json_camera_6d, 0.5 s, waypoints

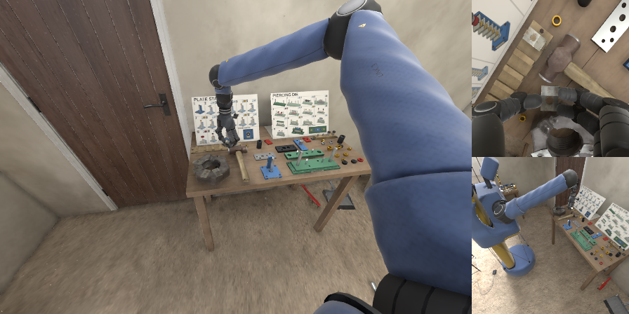R -51 -74 880, 1 79 61, 68 44 -59, 23, tips 0 -25 158, 15 21 160, -15 21 160. Base. Head -14 38. Camera 1380, 0 -78 -62
{"arm": {"position": [-0.051, -0.074, 0.880], "rotation": [0.736, -0.418, 0.533, 0.677, 0.443, -0.587], "gripper": 0.023, "thumb": [0.000, -0.025, 0.158], "index": [0.015, 0.021, 0.160], "middle": [-0.015, 0.021, 0.160]}, "base": [0.000, 0.000, 0.000], "head": [-0.243, 0.663]}

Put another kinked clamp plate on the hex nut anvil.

{"arm": {"position": [-0.053, -0.041, 0.838], "rotation": [-0.074, -0.619, 0.782, 0.997, -0.057, 0.049], "gripper": 0.008, "thumb": [0.000, -0.021, 0.157], "index": [0.015, 0.019, 0.159], "middle": [-0.015, 0.019, 0.160]}, "base": [0.000, 0.000, 0.000], "head": [-0.243, 0.664]}
